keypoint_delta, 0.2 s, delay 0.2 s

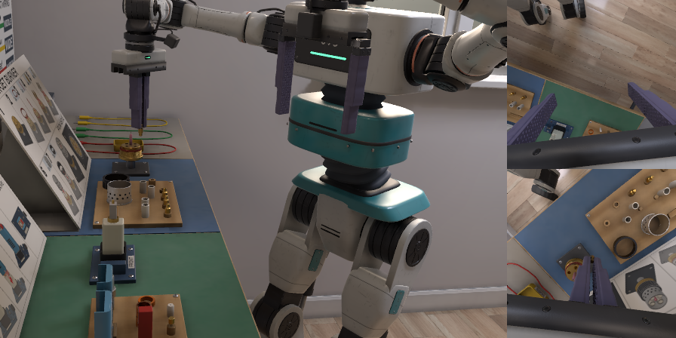R -240 333 1275, 0 100 -1, -54 -1 -84, 6. L 112 199 882, 0 100 0, 68 0 -73, 128. Base. Camera 1323, 2 32 95, 100 -8 0

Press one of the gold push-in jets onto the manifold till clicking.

R456493563496501496502501506 L500500500
